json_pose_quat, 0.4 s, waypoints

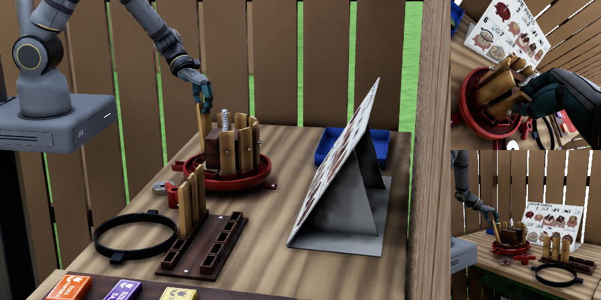R 467 90 179, 15 -23 -96, 79 -55 26, 8, tips 13 29 105, 21 48 106, 6 50 105. Base. Camera 984 -1471 670, -27 90 -35, 96 27 -4
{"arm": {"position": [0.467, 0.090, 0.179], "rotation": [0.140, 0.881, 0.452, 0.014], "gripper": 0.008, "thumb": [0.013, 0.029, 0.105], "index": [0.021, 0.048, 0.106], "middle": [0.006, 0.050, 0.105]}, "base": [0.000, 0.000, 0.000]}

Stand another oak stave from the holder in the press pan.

{"arm": {"position": [0.467, 0.088, 0.175], "rotation": [0.144, 0.898, 0.415, 0.021], "gripper": 0.000, "thumb": [0.015, 0.039, 0.102], "index": [0.019, 0.042, 0.104], "middle": [0.005, 0.046, 0.104]}}
